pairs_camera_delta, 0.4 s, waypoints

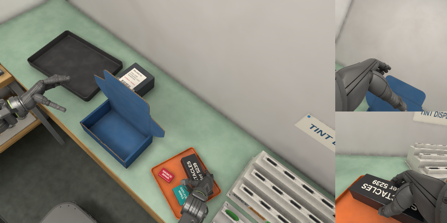R 121 265 952, -28 -6 96, 92 -31 25, 65, tips 13 2 104, 17 85 106, 3 74 105, -10 75 102, -22 90 85. L -315 -54 716, 93 12 34, -4 97 -23, 81, tips 13 10 103, 18 -89 104, 3 -89 105, -11 -90 102, -24 -88 86. Base. Camera 981, 7 -49 -87

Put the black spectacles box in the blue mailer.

R: position x=-1 y=-4 z=-6 rotation rx=-0.1 ry=-0.2 rz=+0.6 grip=-20 thumb thumb_x=+0 thumb_y=+14 thumb_z=+0 index index_x=+0 index_y=-5 index_z=+1 middle middle_x=+0 middle_y=-4 middle_z=+0 ring ring_x=+0 ring_y=-2 ring_z=+0 little little_x=-1 little_y=-2 little_z=+2 | L: position x=+1 y=+0 z=+1 | base forward=+0 left=+0 turn_left=+0.0
